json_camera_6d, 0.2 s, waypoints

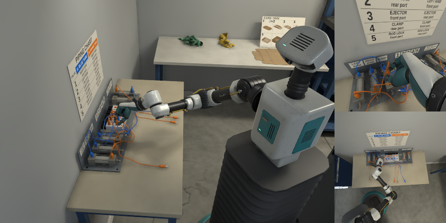R -247 51 1286, -48 86 18, -75 -51 43, 1, tips 16 35 124, 17 58 125, 7 45 62, -10 43 56, -22 42 51. Base. Camera 1864, 2 -79 -61
{"arm": {"position": [-0.247, 0.051, 1.286], "rotation": [-0.454, -0.074, -0.888, -0.748, -0.510, 0.425], "gripper": 0.001, "thumb": [0.016, 0.035, 0.124], "index": [0.017, 0.058, 0.125], "middle": [0.007, 0.045, 0.062], "ring": [-0.010, 0.043, 0.056], "little": [-0.022, 0.042, 0.051]}, "base": [0.000, 0.000, 0.000]}

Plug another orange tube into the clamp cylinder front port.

{"arm": {"position": [-0.259, 0.084, 1.320], "rotation": [-0.443, -0.092, -0.892, -0.738, -0.526, 0.422], "gripper": 0.000, "thumb": [0.020, 0.058, 0.115], "index": [0.020, 0.037, 0.116], "middle": [0.007, 0.045, 0.062], "ring": [-0.010, 0.043, 0.056], "little": [-0.021, 0.042, 0.051]}, "base": [0.000, 0.000, 0.000]}
